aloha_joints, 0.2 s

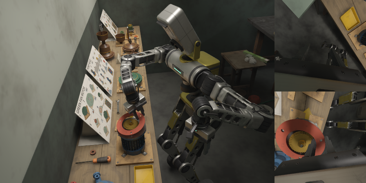R joints 96 -5 -89 68 -72 98 -24, 399 83 228, -22 -4 -97, -96 -14 23, 30. L joints 112 94 -85 111 98 -116 33, 299 460 302, 0 0 -100, 25 -97 0, 70. Torso joints 389. Base. Camera 745 992 1064, -29 -77 -57, -91 40 -8
[1.958, 1.649, -1.487, 1.931, 1.716, -2.017, 0.568, 0.63, 1.682, -0.081, -1.558, 1.191, -1.261, 1.716, -0.416, 0.27, 0.389, 0.000, 0.000, 0.000]

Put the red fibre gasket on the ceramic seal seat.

[1.958, 1.649, -1.487, 1.931, 1.716, -2.017, 0.568, 0.63, 1.675, -0.080, -1.563, 1.194, -1.266, 1.709, -0.416, 0.00, 0.389, 0.000, 0.000, 0.000]
